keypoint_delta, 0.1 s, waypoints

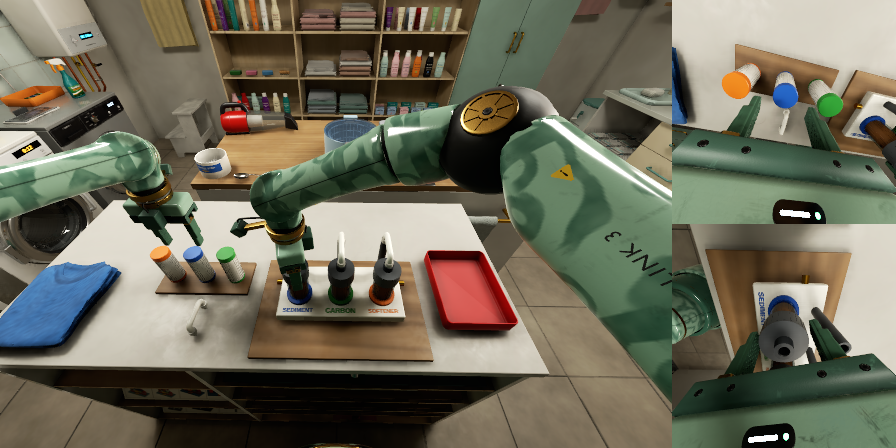R -89 456 313, 1 100 1, -23 0 97, 68. L -350 428 378, 0 100 0, 100 0 -2, 62. Base. Head 0 45. Camera 591, 0 71 71, 100 0 0

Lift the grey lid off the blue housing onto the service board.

R500501500489499549513499451 L500500500500500501500500499 B500500500 E499500
